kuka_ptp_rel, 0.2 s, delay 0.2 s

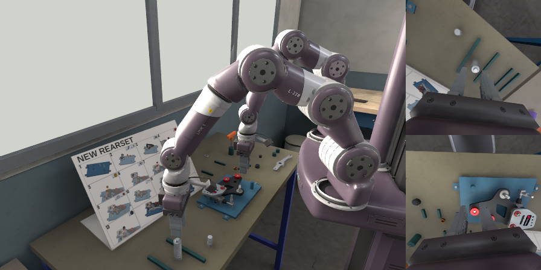R joints -19 11 41 109 3 20 20, 343 -89 94, -1 2 -100, 7 100 2, 30. L joints 18 31 21 92 0 35 -9, 454 314 111, -1 0 -100, -14 99 0, 33. Torso joints 730. Base. Camera 216 825 623, 29 -87 -39, -95 -32 0

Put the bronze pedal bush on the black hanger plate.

R: PTP_REL {A1 7.59, A2 3.65, A3 -0.33, A4 -3.72, A5 -0.59, A6 0.41, A7 -12.78}
R: GRIP(28.3)
L: PTP_REL {A1 -0.12, A2 0.27, A3 -0.06, A4 -0.28, A5 -0.79, A6 0.21, A7 2.62}
